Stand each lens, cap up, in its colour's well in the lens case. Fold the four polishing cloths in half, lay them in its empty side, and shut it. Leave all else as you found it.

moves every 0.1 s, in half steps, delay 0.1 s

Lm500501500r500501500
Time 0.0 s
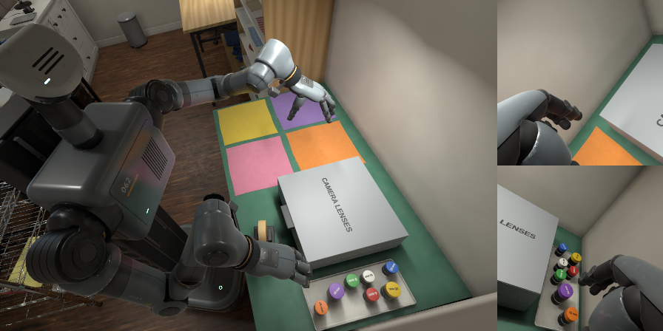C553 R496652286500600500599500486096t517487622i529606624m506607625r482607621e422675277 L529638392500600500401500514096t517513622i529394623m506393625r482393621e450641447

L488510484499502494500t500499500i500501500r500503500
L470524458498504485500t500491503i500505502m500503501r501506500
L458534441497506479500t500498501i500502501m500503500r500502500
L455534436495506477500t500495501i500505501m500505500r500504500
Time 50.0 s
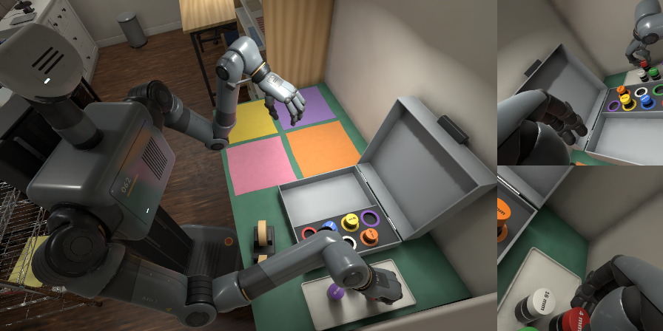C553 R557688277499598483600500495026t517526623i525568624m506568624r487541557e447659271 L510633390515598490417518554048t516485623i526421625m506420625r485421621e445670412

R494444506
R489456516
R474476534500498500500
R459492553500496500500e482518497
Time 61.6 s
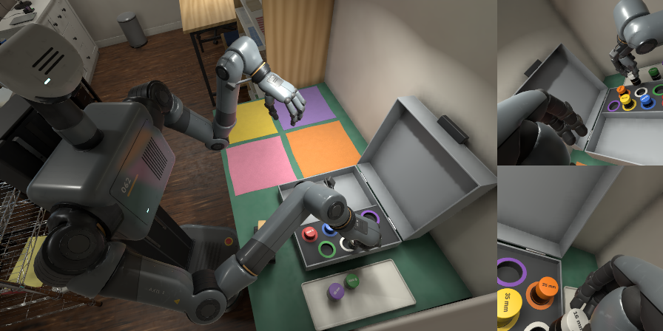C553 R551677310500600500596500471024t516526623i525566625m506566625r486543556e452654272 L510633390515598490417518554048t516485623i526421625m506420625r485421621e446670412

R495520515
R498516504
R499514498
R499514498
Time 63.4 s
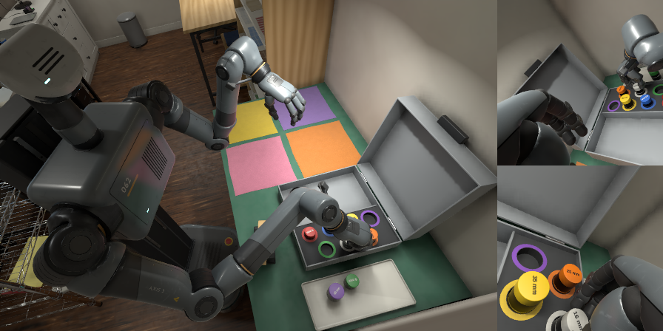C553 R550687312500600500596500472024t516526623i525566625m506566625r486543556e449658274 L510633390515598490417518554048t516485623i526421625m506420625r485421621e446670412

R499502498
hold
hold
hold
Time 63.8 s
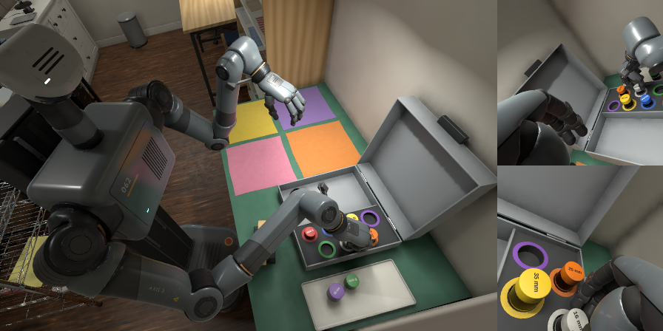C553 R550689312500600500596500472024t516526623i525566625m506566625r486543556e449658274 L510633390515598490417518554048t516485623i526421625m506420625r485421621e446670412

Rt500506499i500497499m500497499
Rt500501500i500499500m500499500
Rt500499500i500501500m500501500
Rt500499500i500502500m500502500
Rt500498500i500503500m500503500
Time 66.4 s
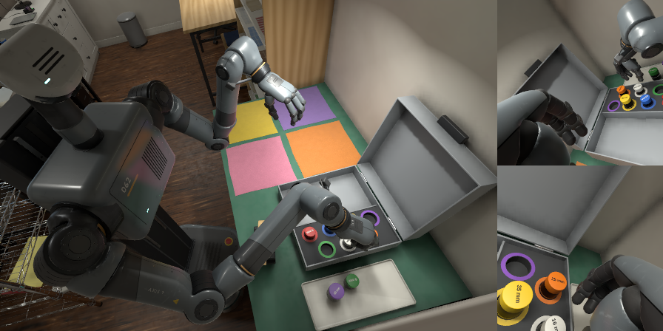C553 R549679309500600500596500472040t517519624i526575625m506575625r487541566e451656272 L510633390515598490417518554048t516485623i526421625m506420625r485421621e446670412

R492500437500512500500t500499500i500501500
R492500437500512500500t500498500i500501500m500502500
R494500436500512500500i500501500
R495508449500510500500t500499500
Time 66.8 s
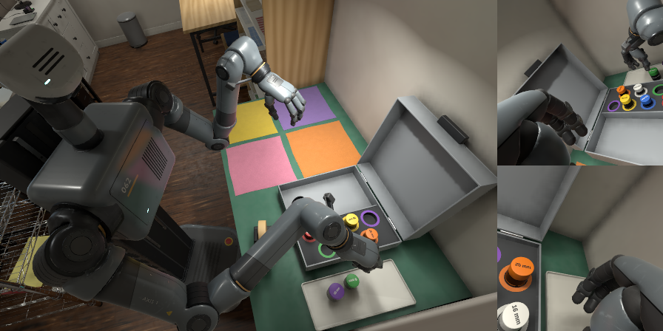C553 R548679297500600500593500464042t517518624i526576625m506576625r487541566e447658266 L510633390515598490417518554048t516485623i526421625m506420625r485421621e446670412

R496524470
R499536482
R499540487
R499530491
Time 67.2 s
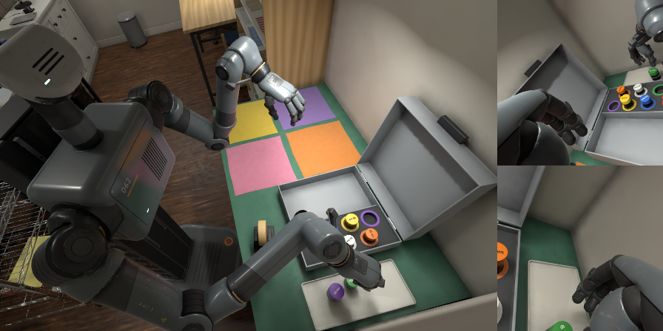C553 R547683287500600500591500459044t517517624i526577625m506577625r487541566e444659263 L510633390515598490417518554048t516485623i526421625m506420625r485421621e446670412

hold
R499502498
R498500501
hold
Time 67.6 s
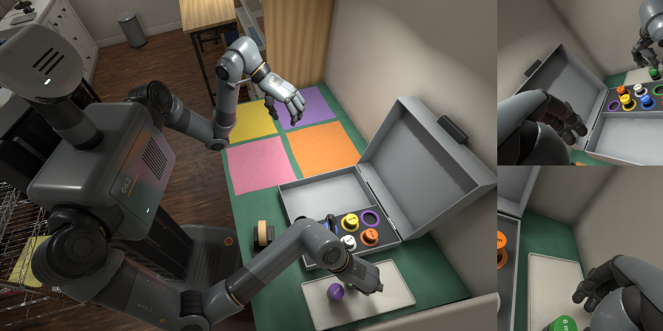C553 R547687286500600500591500459044t517517624i526577625m506577625r487541566e443660262 L510633390515598490417518554048t516485623i526421625m506420625r485421621e446670412

hold
R498510501
R497520499
R497526499
R500526500
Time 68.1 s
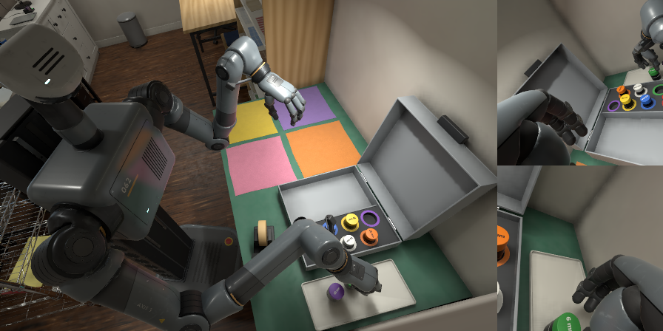C553 R546689286500600500591500459044t517517624i526577625m506577625r487541566e442661262 L510633390515598490417518554048t516485623i526421625m506420625r485421621e446670412

R500522500
R500516500
R501508502
hold
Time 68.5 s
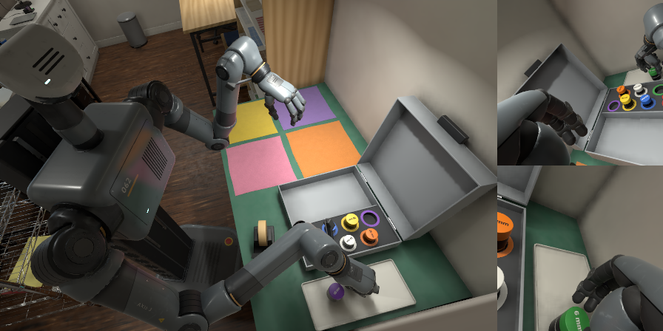C553 R546694286500600500591500459044t517517624i526577625m506577625r487541566e441662263 L510633390515598490417518554048t516485623i526421625m506420625r485421621e446670412

hold
Rt500503500i500497500m500496500
Rt500509500i499491500m500491500
Rt500513500i499488500m500487500
Rt500512500i499489500m500492500
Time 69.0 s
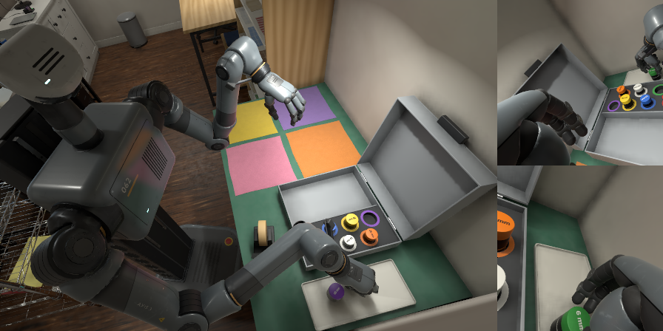C553 R546695286500600500591500459038t517519624i526574625m506574625r487541566e441662263 L510633390515598490417518554048t516485623i526421625m506420625r485421621e446670412

Rt500502499i500500499m500498498
Rt501507498i500499499m500497498r500500498
Rt501511496i500498498m500495497r500500497
Rt501511497i500496499m500495498
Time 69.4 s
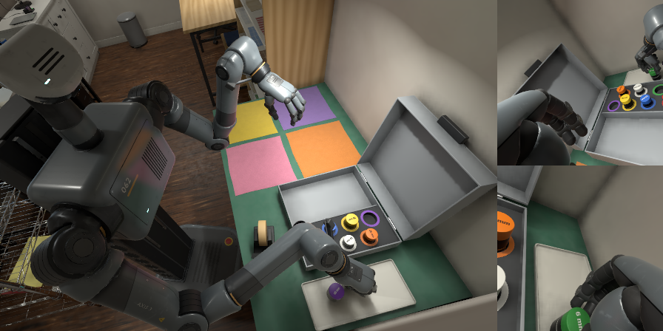C553 R546695286500600500591500459030t517523624i525569625m506570625r487541566e441662263 L510633390515598490417518554048t516485623i526421625m506420625r485421621e446670412

Rt501512498i500494499m500492498r500500497
Rt501511498r500500497
hold
Rm500493498r500500497
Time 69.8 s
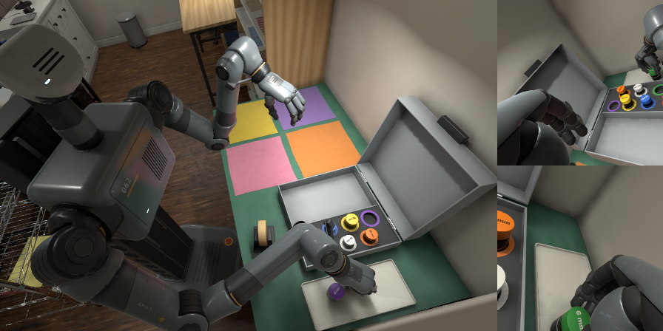C553 R546695286500600500591500459028t517525623i525568624m506569625r487541563e441662263 L510633390515598490417518554048t516485623i526421625m506420625r485421621e446670412

R500492500
R500482500
R500466500r500501497e508490490
R500452500
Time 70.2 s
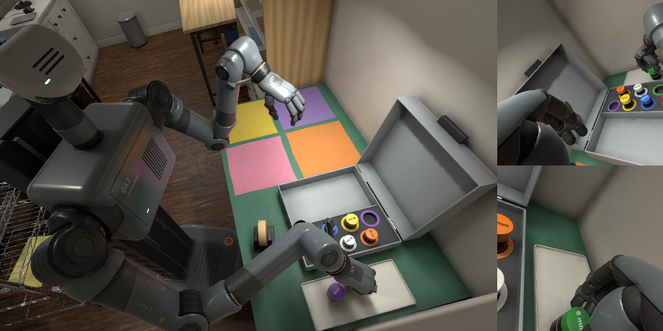C553 R546693286500600500591500459028t517524623i525568625m506569625r487541559e441662263 L510633390515598490417518554048t516485623i526421625m506420625r485421621e446670412

R500448500
R498452501
R497456507
R491460517500498500500
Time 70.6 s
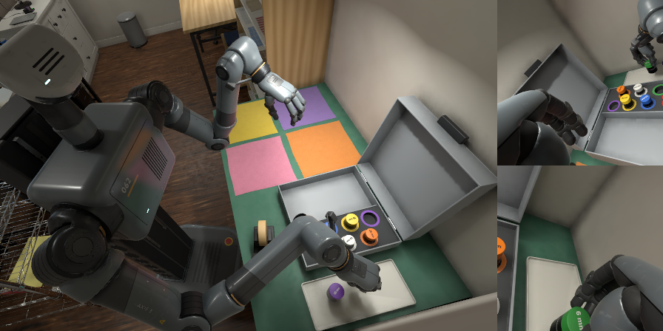C553 R546683286500600500591500459028t517524623i525568625m506569625r487542557e443659262 L510633390515598490417518554048t516485623i526421625m506420625r485421621e446670412

R480476533500486500500
R471492548500476500500
R468500555500470500500
R467500557501470502500
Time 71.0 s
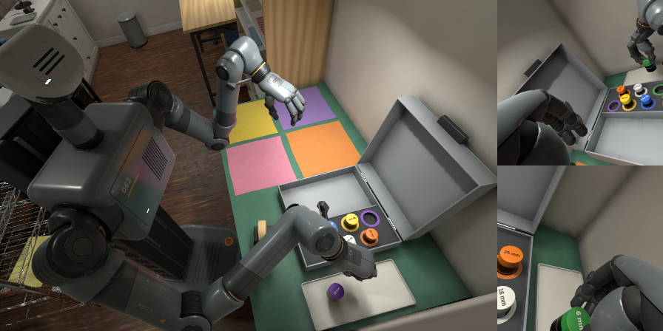C553 R542677293500600500595500468028t517524623i525568625m506569625r487542557e443660262 L510633390515598490417518554048t516485623i526421625m506420625r485421621e446670412

R469500556501470502500
R470502555500472500500
R476512542500482500500
R482522527
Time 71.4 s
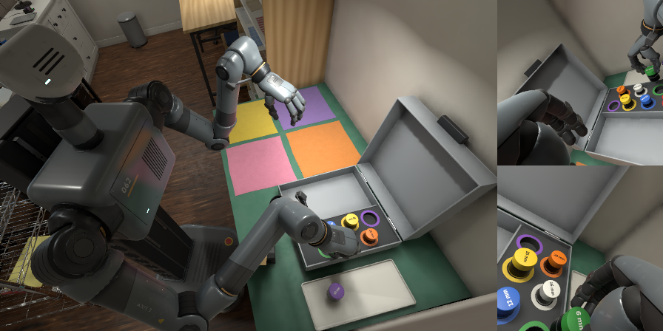C553 R536677305500600500600500490028t517524623i525568625m506569625r487542557e440662262 L510633390515598490417518554048t516485623i526421625m506420625r485421621e446670412

R491520512
R498516504
R500514500
R500514500
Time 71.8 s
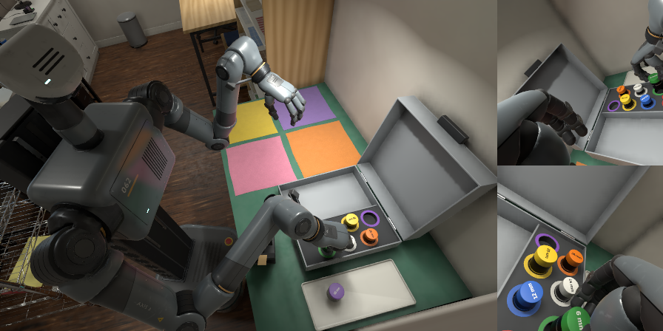C553 R533682309500600500600500493028t517524623i525568625m506569625r487542557e438664263 L510633390515598490417518554048t516485623i526421625m506420625r485421621e446670412

Re500496496
hold
R500498500
hold
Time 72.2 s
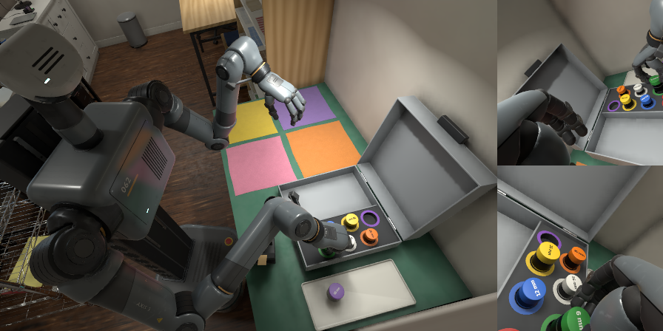C553 R533684309500600500600500493028t517524623i525568625m506569625r487542557e438664262 L510633390515598490417518554048t516485623i526421625m506420625r485421621e445670412

hold
R498502501
R497504499
R497508499
R500512500
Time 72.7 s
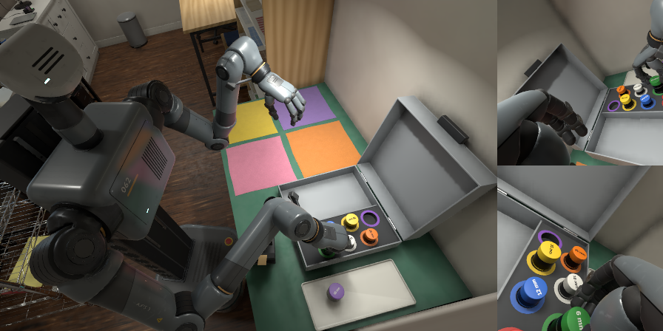C553 R533684309500600500600500493028t517524623i525568625m506569625r487542557e437664262 L510633390515598490417518554048t516485623i526421625m506420625r485421621e445670412

R500514500
R500514500
R500516500
R498514501
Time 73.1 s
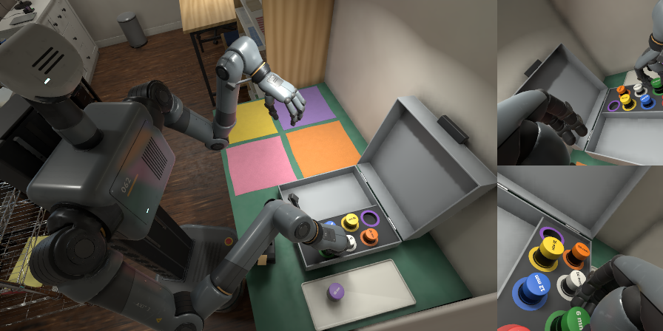C553 R533687309500600500600500493028t517524623i525568625m506569625r487542557e436665262 L510633390515598490417518554048t516485623i526421625m506420625r485421621e445670412

R498510501
R499506498
R499504498
hold
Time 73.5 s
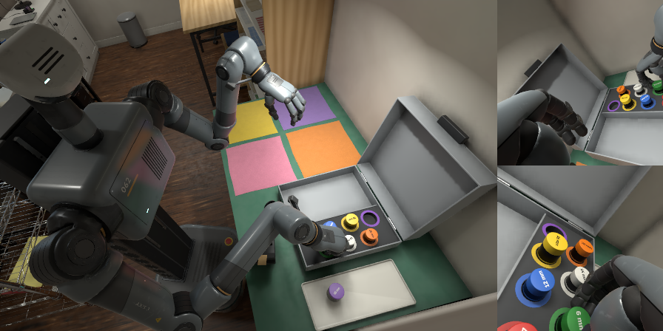C553 R533690309500600500600500493028t517524623i525568625m506569625r487542557e435665263 L510633390515598490417518554048t516485623i526421625m506420625r485421621e445670412

hold
R500498500
Rt500509498i500496499m500495498r500501500
Rt500503500i500499500m500498500
Rt500499500i500501500m500501500r500499500
Rt500499500i500501500m500501500r500499500
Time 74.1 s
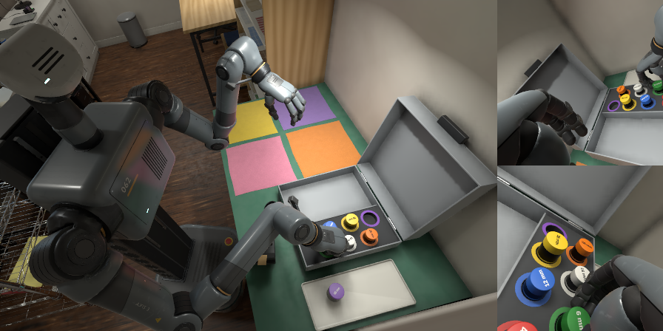C553 R533690309500600500600500493028t517524624i525568625m506569625r486542557e435665263 L510633390515598490417518554048t516485623i526421625m506420625r485421621e445670412

Rt500498500i500502500m500502500
Rt500498500i500503500m500502500
Rt500494500i501506500m500506500r500500502
Ri501506500r500499505
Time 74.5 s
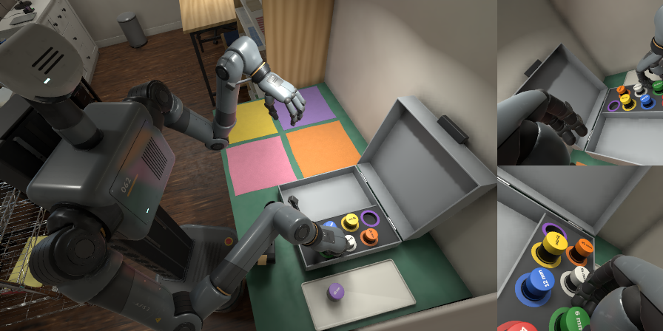C553 R533690309500600500600500493034t517521624i526571625m506572625r487541557e435665263 L510633390515598490417518554048t516485623i526421625m506420625r485421621e445670412

Rr500498506
Rm500502499r500499506
Ri500501500r500500505
hold
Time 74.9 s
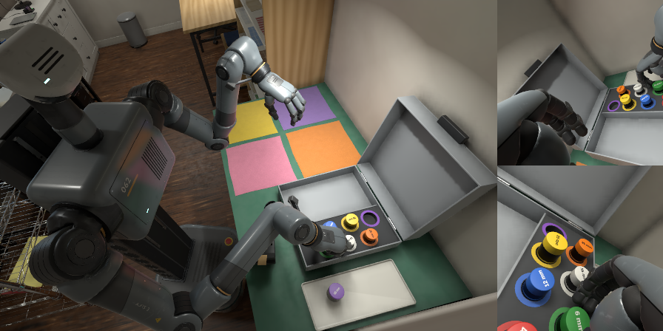C553 R533690309500600500600500493044t517517624i526576625m506577625r487540564e435665263 L510633390515598490417518554048t516485623i526421625m506420625r485421621e445670412

Rr500500502
R500494500r500500501
R500486500t500498500i500502500m500502500
R500474500
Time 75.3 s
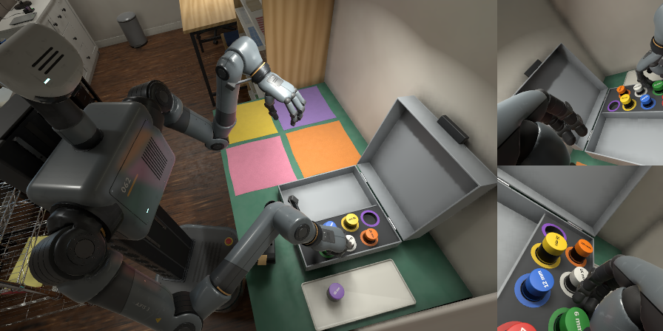C553 R533689309500600500600500493044t517516624i526577625m506577624r487540566e436665263 L510633390515598490417518554048t516485623i526421625m506420625r485421621e445670412

R498464501
R498456501i500501500
R500454500
R500470500
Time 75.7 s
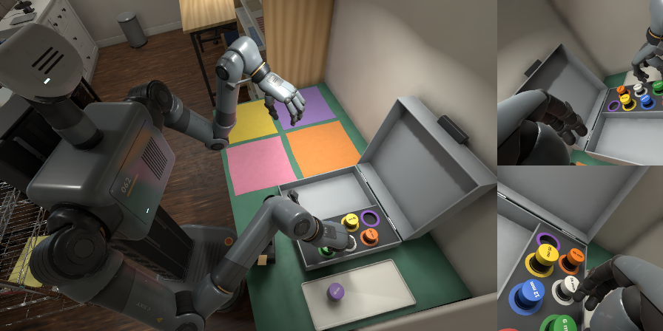C553 R533681309500600500600500493048t516515624i526579625m506579624r487540566e438664263 L510633390515598490417518554048t516485623i526421625m506420625r485421621e445670412

R500490500
hold
hold
hold
R503498489
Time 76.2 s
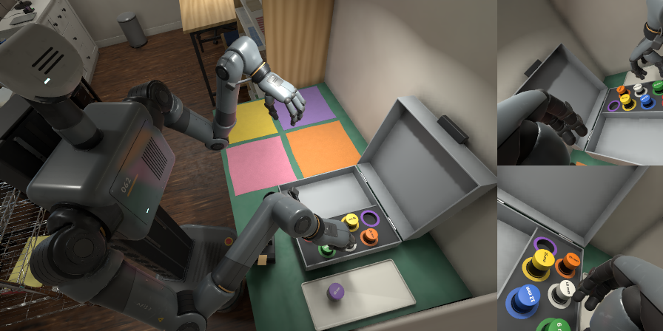C553 R533678309500600500600500493048t516515624i526579625m506579624r487540566e439663263 L510633390515598490417518554048t516485623i526421625m506420625r485421621e445670412

R507494461497500499500e489510502
R510494424495502499500e477522512
R507502395493504500500e468526517
R500510383491504501500e465524516
